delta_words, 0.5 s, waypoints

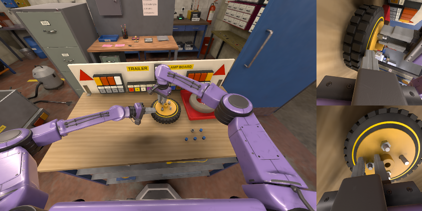R 25 494 479, 0 100 0, 77 0 -64, 24. L -30 504 415, 85 36 39, 33 -93 15, 0. Base. Head -1 48. Camera 570, 0 74 67, 100 0 0

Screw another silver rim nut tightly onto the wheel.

R left 7 down 1 away 3 ccw 63 close 2 L down 6 tipnear 1 cw 1 tipleft 1 open 1 B500500500
